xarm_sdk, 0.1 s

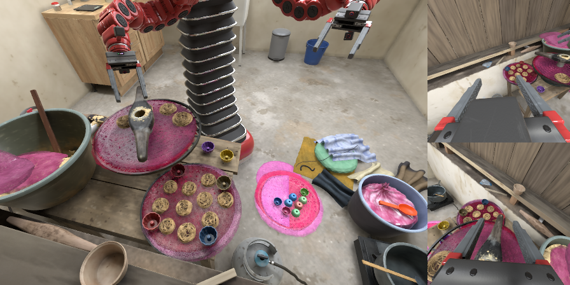R 413 -562 1022, 81 -17 -55, -10 -98 16, 65. L 664 -31 1115, 35 -85 -40, -93 -37 -4, 80. Camera 965 -597 1353, -58 33 -74, 52 85 -3
right.set_servo_cartesian([412.8, -561.6, 1022.5, 164.1, -54.8, 7.4])
right.set_gripper_position(691)
left.set_servo_cartesian([664.0, -31.4, 1115.1, -174.8, -66.5, -73.1])
left.set_gripper_position(850)

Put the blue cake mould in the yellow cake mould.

right.set_servo_cartesian([473.5, -571.9, 1036.7, 168.9, -50.9, 1.6])
left.set_servo_cartesian([664.1, -31.3, 1115.0, -174.8, -66.6, -73.2])
